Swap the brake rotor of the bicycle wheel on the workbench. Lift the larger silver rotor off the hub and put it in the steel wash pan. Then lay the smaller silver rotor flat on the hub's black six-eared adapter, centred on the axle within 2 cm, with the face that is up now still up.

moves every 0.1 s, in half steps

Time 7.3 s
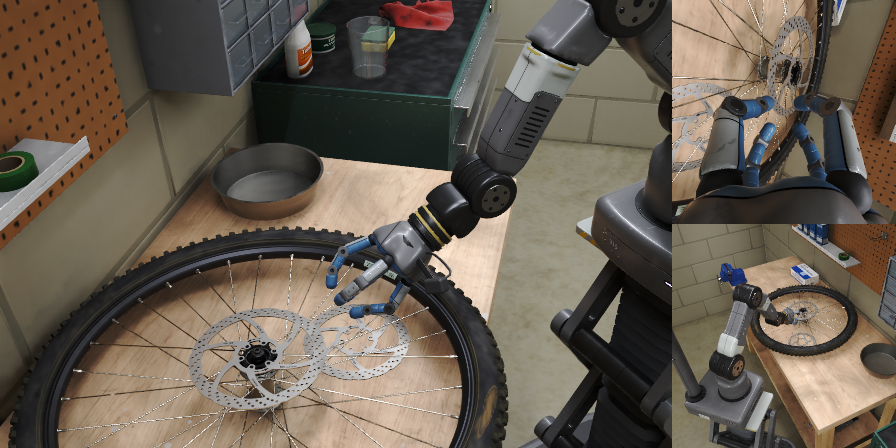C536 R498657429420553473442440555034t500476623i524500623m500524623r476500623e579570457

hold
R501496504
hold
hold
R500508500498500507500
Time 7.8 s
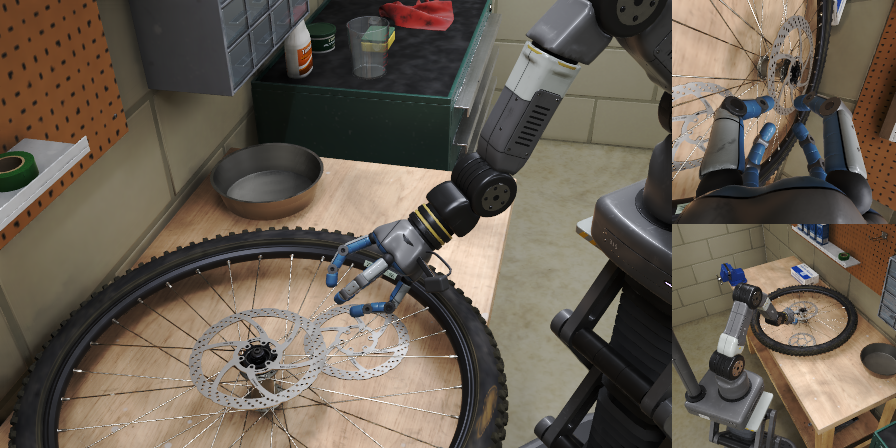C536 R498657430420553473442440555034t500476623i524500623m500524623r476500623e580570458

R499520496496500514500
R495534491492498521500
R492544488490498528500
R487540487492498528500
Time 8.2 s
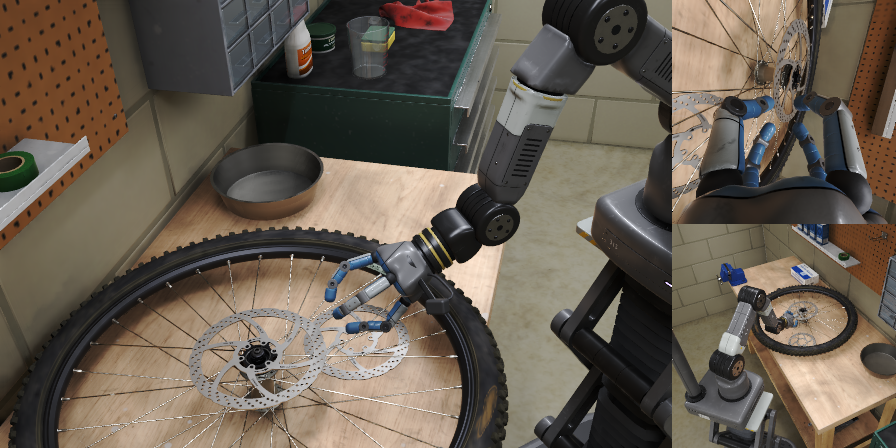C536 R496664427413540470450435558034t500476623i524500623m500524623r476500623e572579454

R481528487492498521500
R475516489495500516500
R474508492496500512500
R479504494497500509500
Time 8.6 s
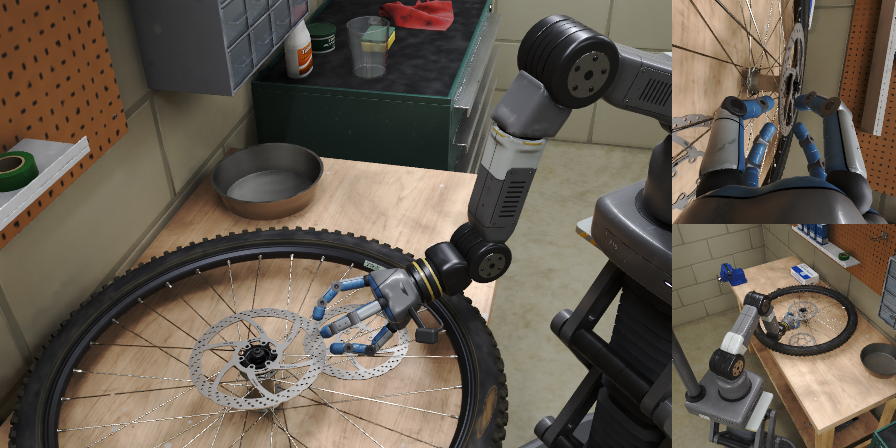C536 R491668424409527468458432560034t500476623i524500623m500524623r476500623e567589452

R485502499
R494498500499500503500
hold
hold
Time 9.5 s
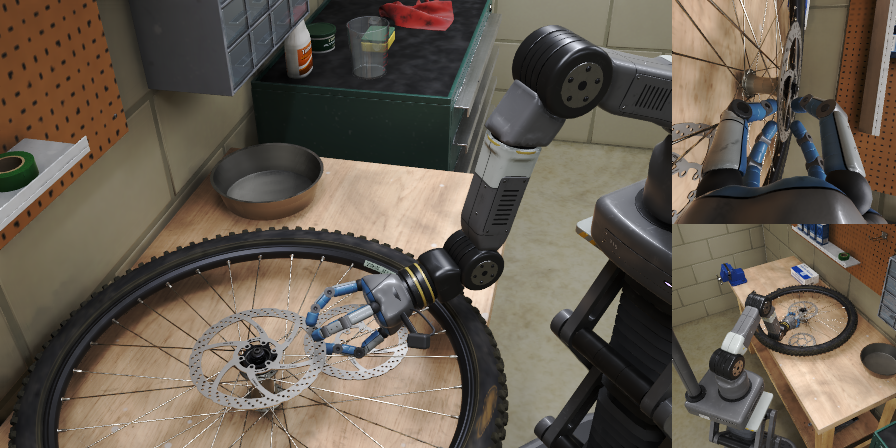C536 R489668424409524467460431561024t500482624i519500623m500519623r481500623e566592452

Rt500506500i495500500m500495500r505500500
Rt500506500i495500500m500495500r505500500
Rt500506500i494500500m500494500r506500500
Rt500506500i494500500m500494500r506500500
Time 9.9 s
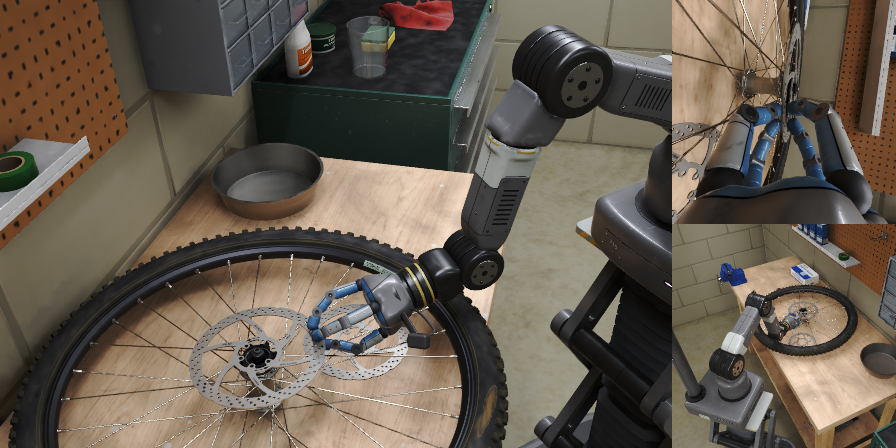C536 R489668424409524467460431561011t500489624i513500624m500513624r487500624e566592452

Rt500506500i494500500m500494500r506500500
Rt500506499i494500499m500494499r506500499
Rt500501499m500494499r506500499
Ri499500499m500499499
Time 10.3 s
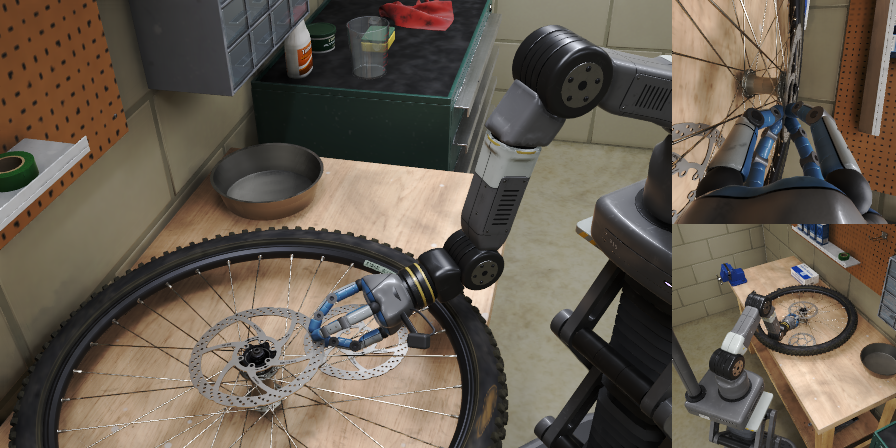C536 R489668424409524467460431561004t500492624i510500624m500509624r491500624e566592452

Rt500508496i491500495m500491495r509500495
Rt500515492i483500490m500484490r516500490
R501496502t500518489i478500486m500479486r521500485
R501492502499500503500m500479486
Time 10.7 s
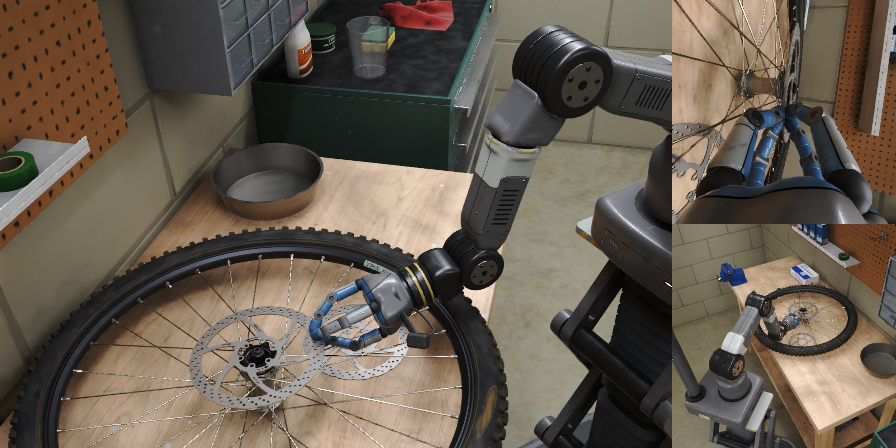C536 R489668424409524467460431561001t500494623i509500623m500508623r493500623e566591452

R501486502498500507500
R501478502496500512500t500516490r519500487
R498468501495500516500
R494454500494500519500
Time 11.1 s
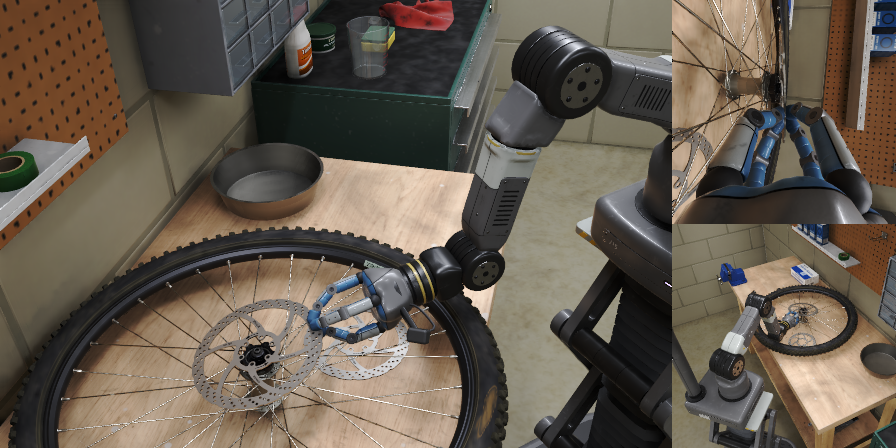C536 R488663424407514467467430563000t500495623i508500623m500508623r494500622e566592452

R489442499494500519500
R485438505495502516500
R480438517494504515500
R473450547497510509500
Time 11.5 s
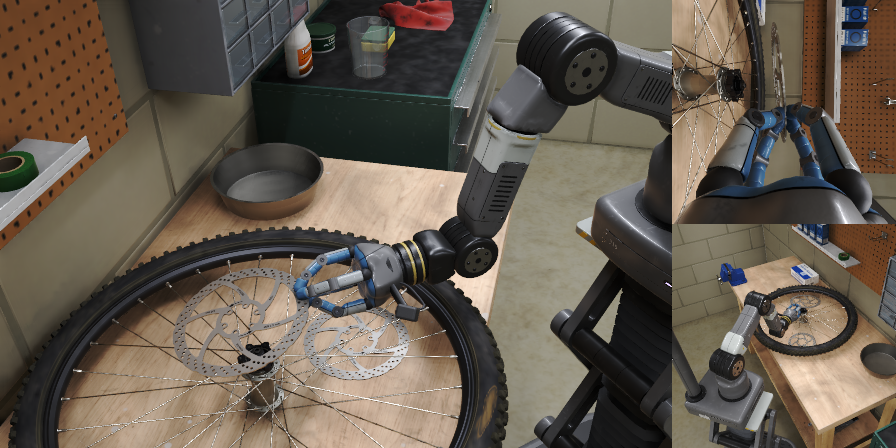C536 R485652425405503468475429566000t500495623i508500623m500508623r494500622e567588453

R469468580497516505500
R465480606499522503500
R463488617500524500500
R465492623501524497500
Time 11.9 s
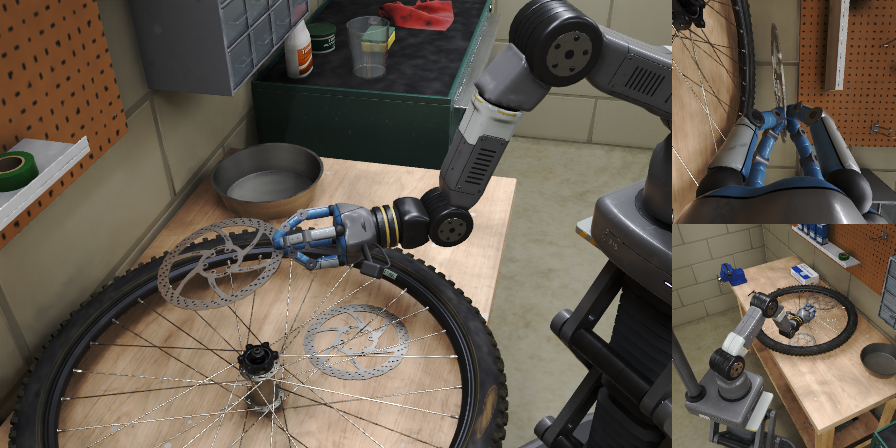C536 R476647449401502484487429570000t500495623i508500623m500508623r494500622e566586462

R469494624499524498500t500514491m501479485r517500488
R478496625500526500500
R487500626500526500500
R493502626500524500500
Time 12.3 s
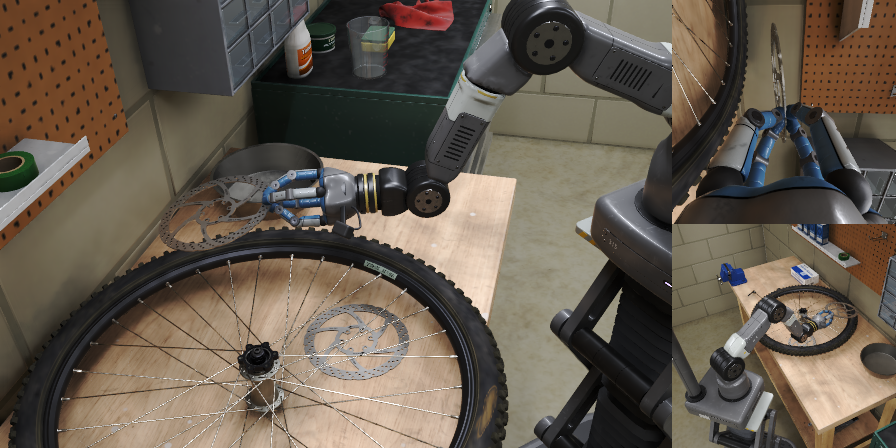C536 R471647476400503502499429571000t500495623i508500623m500508623r494500622e564587473

R496504628500524500500
R498506629500524500500
R503508625499524498500m501478485r517500489
R512514620498524494500
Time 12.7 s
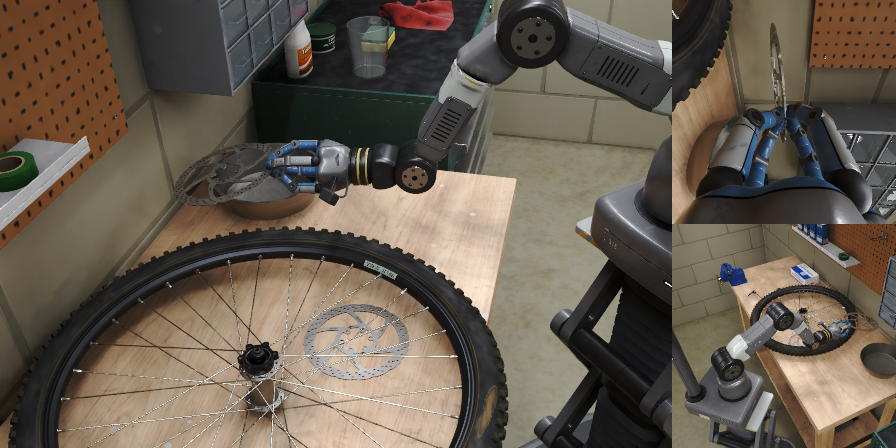C536 R470649500402504517509429570000t500495623i508500623m500508623r494500622e564590484

R519518614497522491500m501478485
R524522610496522487500m501478485
R529524606495520485500m501478485
R529524602495520485500m501478485
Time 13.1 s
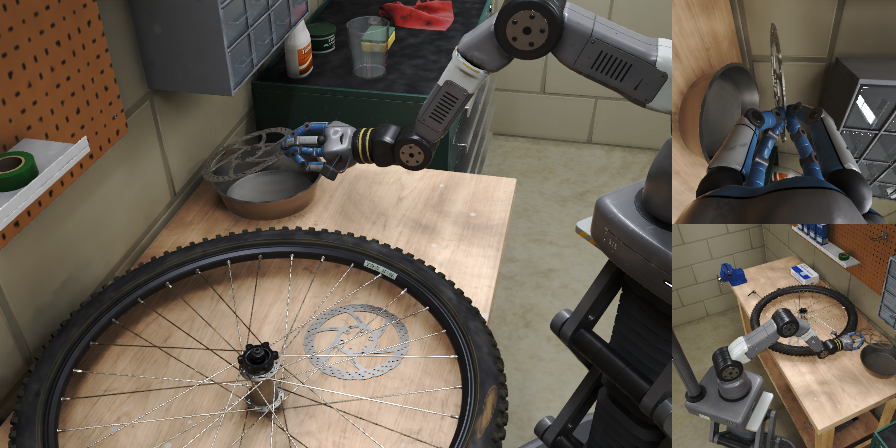C536 R474654525406514532513430570000t500495623i508500623m500508623r494500622e566591494

R527524594495518485500m501478485
R521516571494514489500m502478485
R514508544496510493500t501514491m502478485
R509502520m502478485
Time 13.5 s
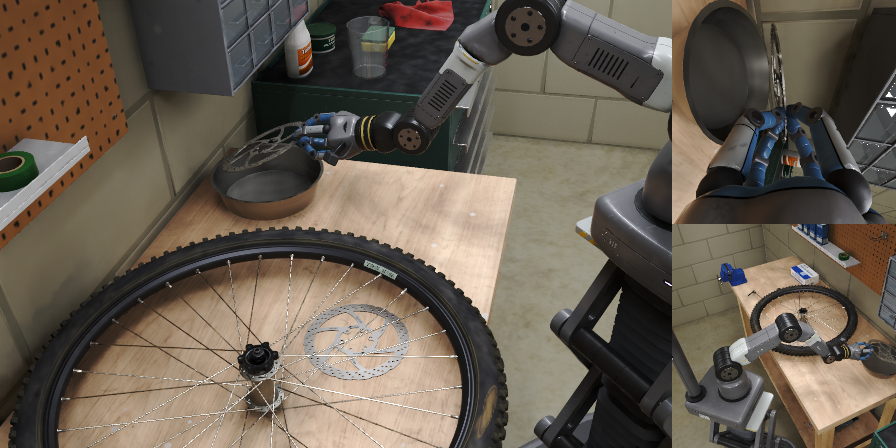C536 R478659541412524541514432572000t500495623i508500623m500508623r494500622e568592500

Rm502478485
Rm502478485
Ri479501486m502478485
Rm502478485
Rm502478484r517501489
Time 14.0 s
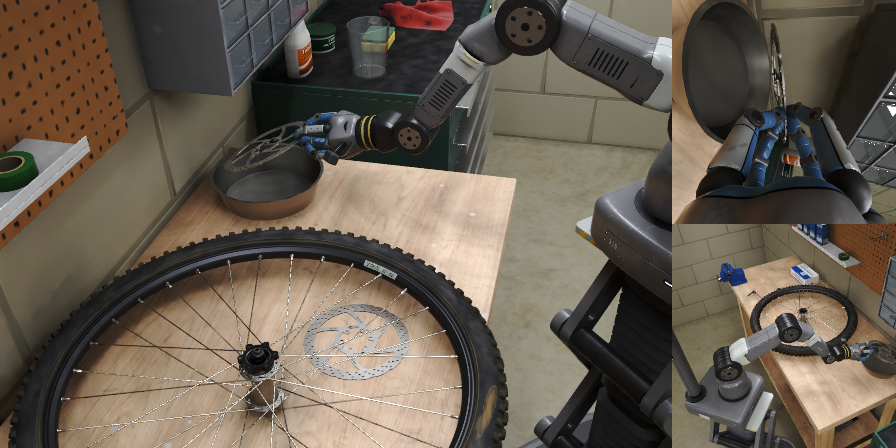C536 R478659541412524541514432572000t500495623i508500623m500508623r494500622e568592500

Rm502478484r517501489
R503496497t501514492i479501486m502478485
Rt501514492i479501486m502478485
R502496499t501514491m502478484r517501489
Rt501514491m502478484r517501489
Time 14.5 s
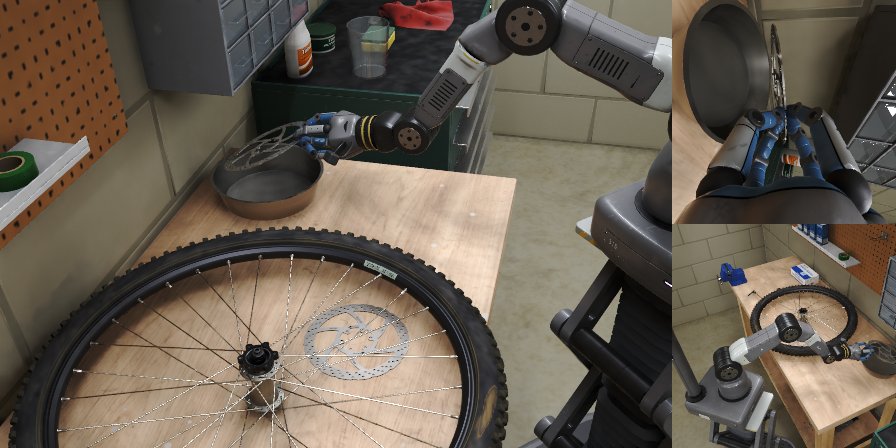C536 R478659541412524541515432572000t500495623i508500623m500508623r494500622e568592500

Rt501514491m502478484r517501489
R502502499499500498500t501514491m502478484r516501489
R502508499499500496500t501514491i479501485m502478484r516501489
R500520500497500491500t501514491i479501485m502478484r516501489
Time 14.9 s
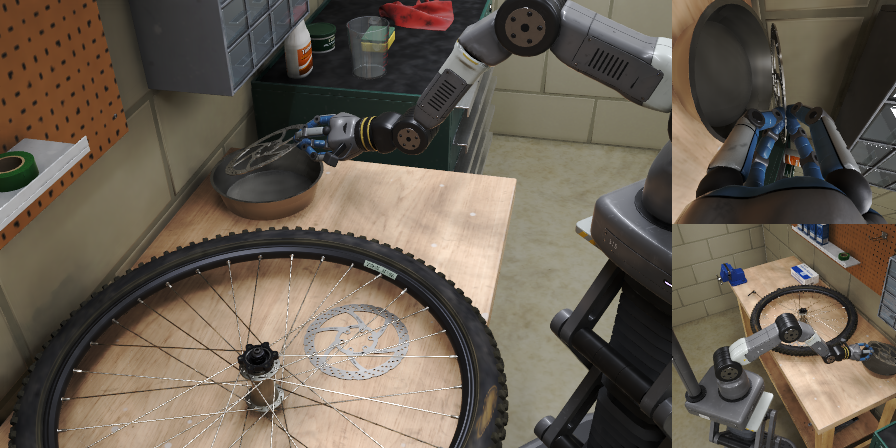C536 R478660541413526541513432572000t500495623i508500623m500508623r494500622e568593500

R496534499492500484500t501514491i479501485m502478484r516501489
R496542499489498480500t501514492i479501486m502478484r516501490
R496538499489498480500t501514492i479501486m502478484r516501490
R496532501491500480500t501514492i479501486m502477484r516501490
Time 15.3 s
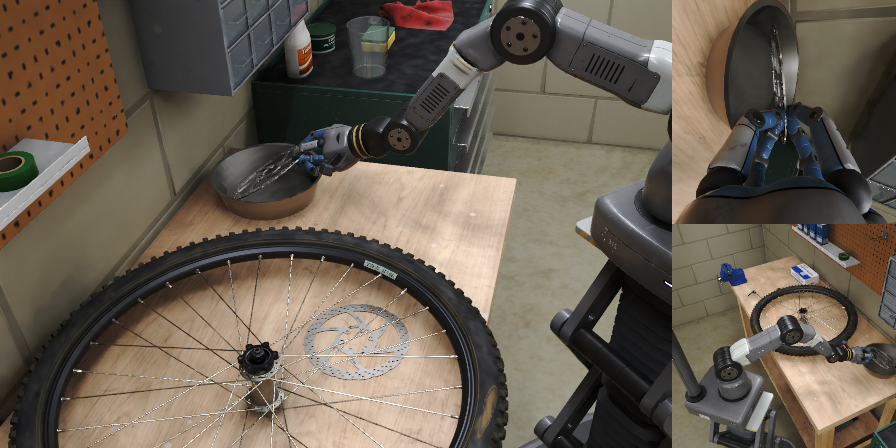C536 R477670541418542538502436577000t500495623i508500623m500508623r494500622e567596500

R496526501492500482500t501514491i479501486m503477484r516501490
R497520503493500485500t501514491i479501486m503478484r516501490
R499512503494500489500t501514491i479501486m503478485r515501491
R501506502496500493500t501514491i479501486m503478484r516501490
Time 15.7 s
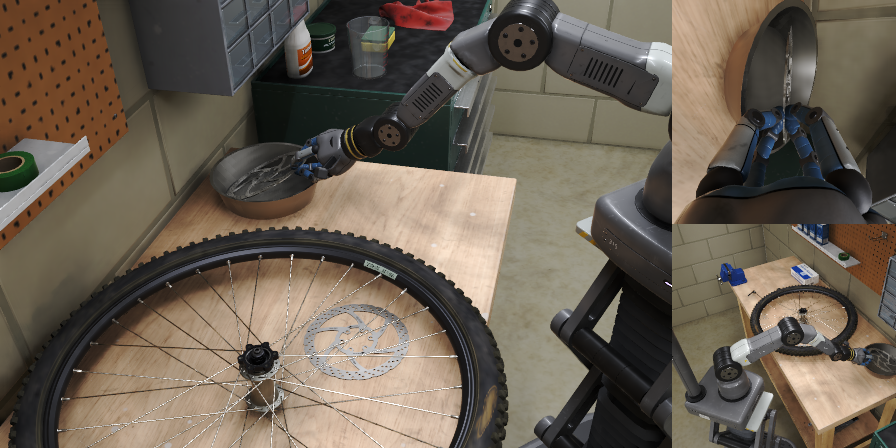C536 R476674541422551536497439579000t500494624i508500623m500508623r494500622e566598500

Rt501515491i479501486m503478485r516501490
Rt501515490i479501485m503478484r516501489
Rt501515490i479501485m503478484r516501489
Rt501515490i479501486m503478484r516501490
Rt501508496i489500494m502488493r509501495
Rt500500501i499500500m500499500r500500501
R504496499t500498500i502500500m500502500r498500500
R506492498t500496500i504500500m500504500r496500500
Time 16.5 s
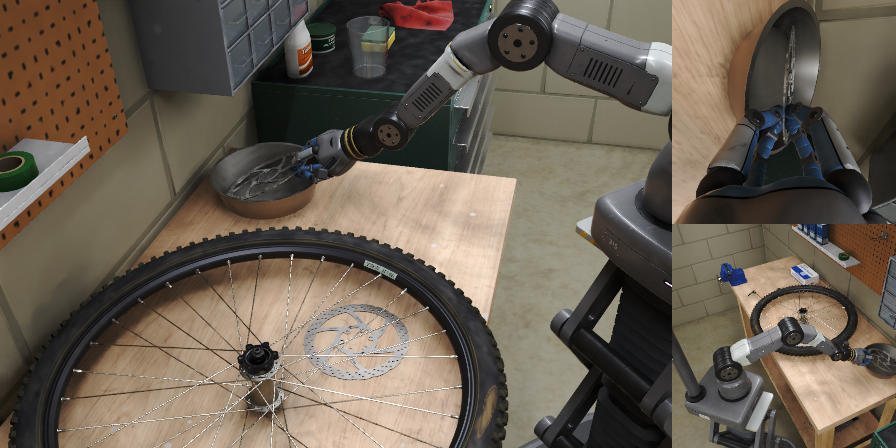C536 R476675541423553535496440580003t500493625i509500623m500509623r492500623e566598500

R509488497t500489498i510500499m500510499r490500499
R515490493t500484498i516500499m500516499r484500499
R518490492t500488499i511500500m500511500r484500499
R520488491t500495500i505500501m500505501r487500500
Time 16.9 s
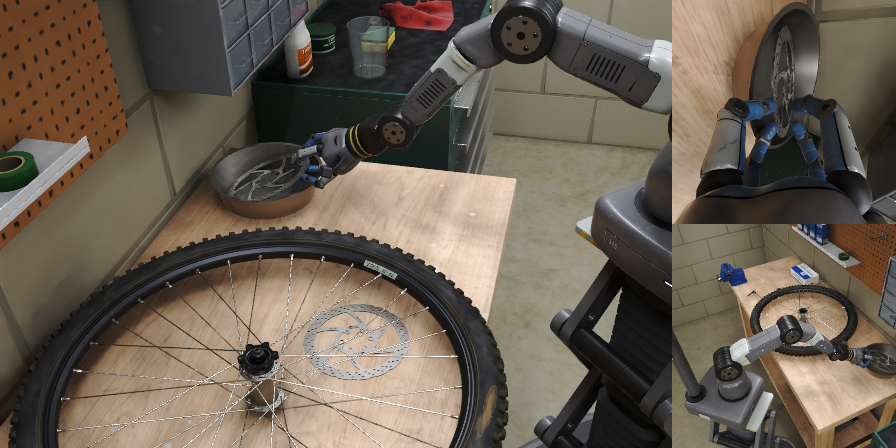C536 R479673540423553535496440580029t500478623i521500622m500521622r479500622e567595500

R520478491494504502500r497500501
R520460491489508506500r503500501
R518440492484512508500t500501500
R519424494478516509500r504500500
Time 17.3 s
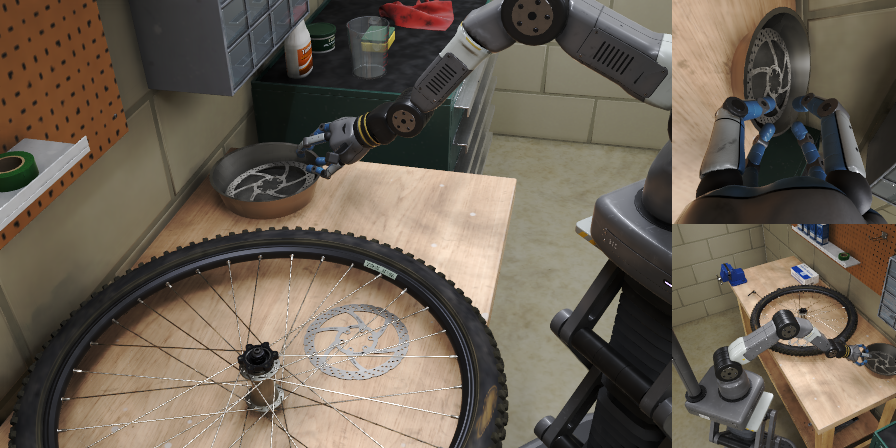C536 R482667539423553536500444583030t500478623i522500623m500521623r476500623e570587498

R515428495478516509500
R511444496484512508500
R508468498491506505500
R504486499
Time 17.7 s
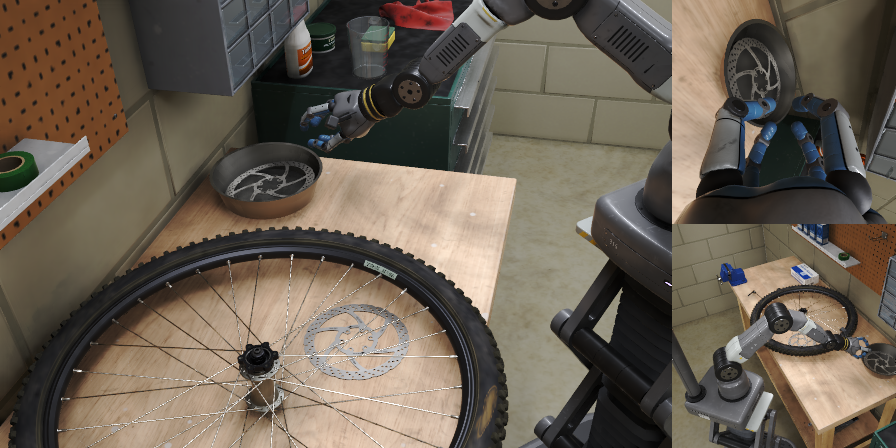C536 R485654537423553536512457590029t500479623i521500623m500521623r479500623e575578496

hold
hold
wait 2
Rt500493502i511500503m500507502r490500503
Rt500476505i537500503m500524505r466500504
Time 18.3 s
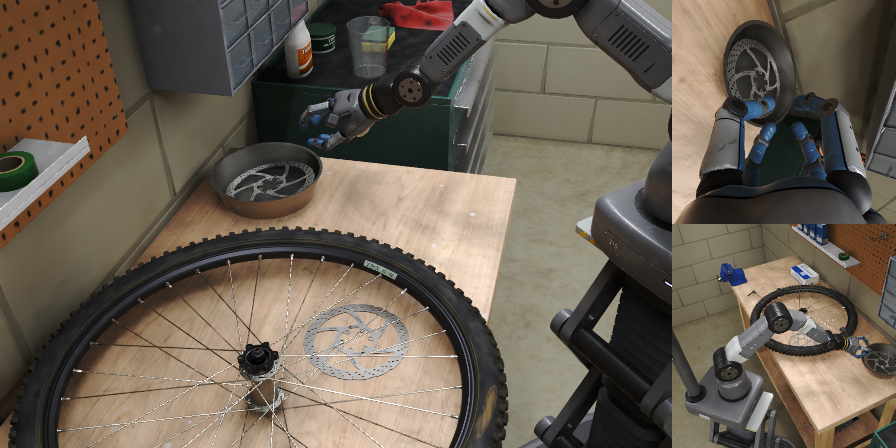C536 R485654537423553536512457590036t500475624i526500625m500524624r474500625e575578496

Rt500461503i557500496m500541502r443500497
Rt500460499i561500484m500544498r443500489
Rt500470495i543500483m500532495r460500486
Rr479500488
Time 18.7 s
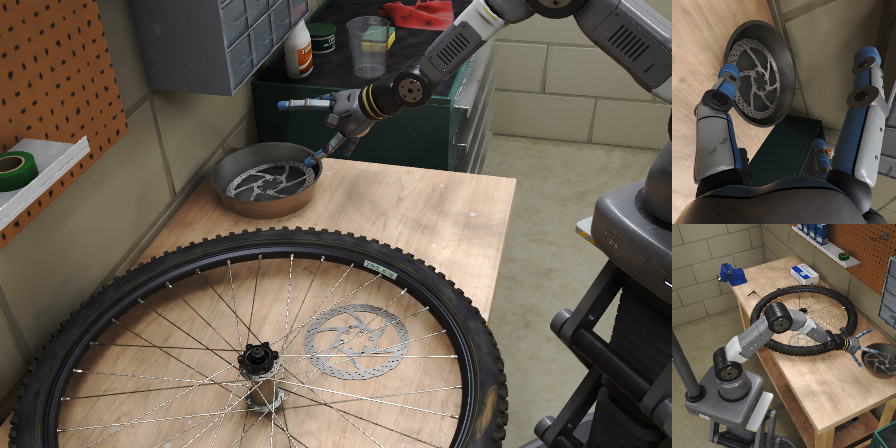C536 R485654537423553536512457590119t500434626i585500617m500566626r418500619e575578496

Ri511500492r490500493
Rr495500496
R501496497t500504500m500495499r493500494
R503494489498500501500t500513500m500488500
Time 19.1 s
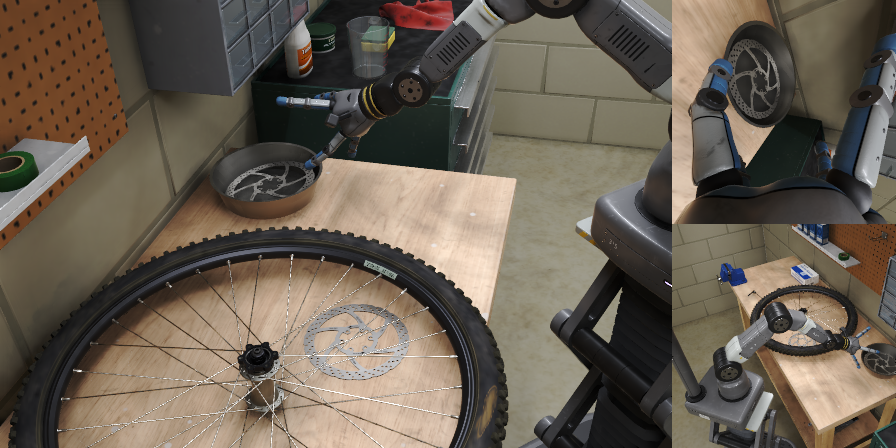C536 R485653537423553536512457590126t500430623i596500609m500569623r408500612e575578496

R504492473496498501500
R504486448493496504500t500510500m500489500
R505478425489494506500t500507500m500489500
R506474403487490506500m500489500
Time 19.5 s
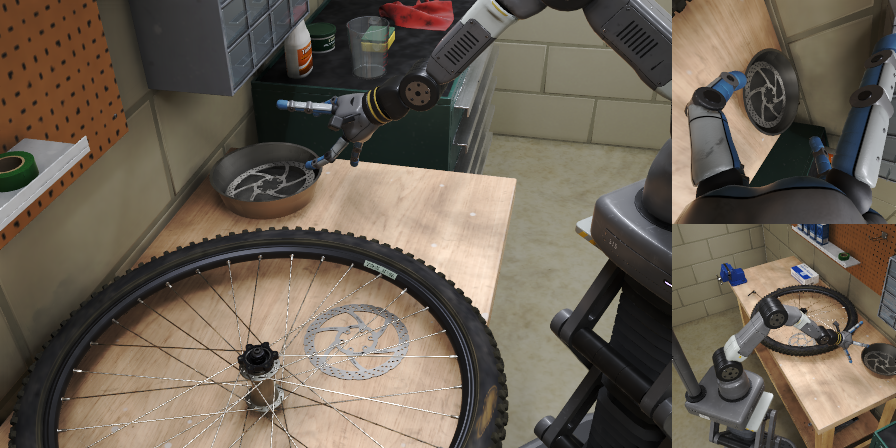C536 R485650524420553530510463593098t500443624i596500609m500555623r406500610e577574491

R507472388485488507500t500505500m500489500
R507470382484488508500t500506500m500489500
R507472382483488506500t500507500m500489500
R506478382483486506500t500508500m500490500
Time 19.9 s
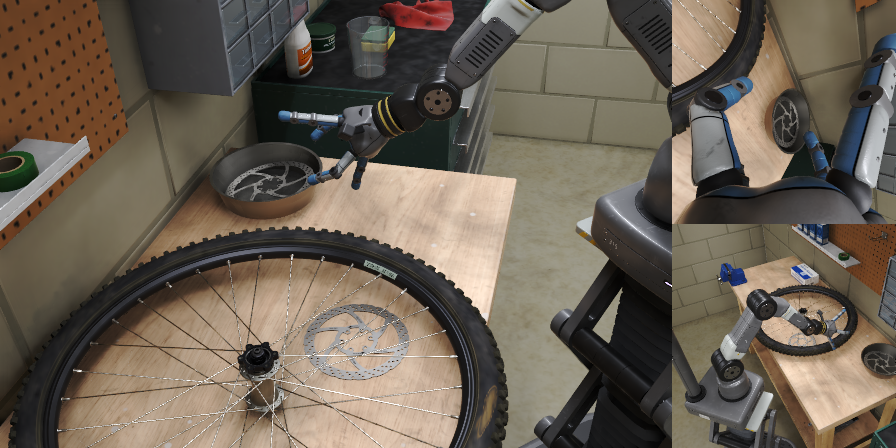C536 R487645498416552516503475597079t500451624i596500609m500542623r405500610e581567482

R506486382483486506500t500508500m500495500
R506496382482486504500t500508500m500496500
R507502380482484504500t500508500
R507506382482484504500t500502499m500494499
